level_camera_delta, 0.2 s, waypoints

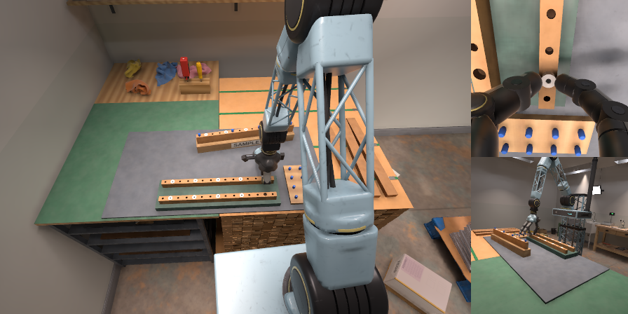R 125 850 542, 0 100 0, -4 0 100, 13, tips 0 -20 176, 30 110 168, 0 16 178, -30 111 167. Camera 939, 0 80 60, 100 0 0

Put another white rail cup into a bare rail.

R500500500500500500487t500504498m500494497r500500500
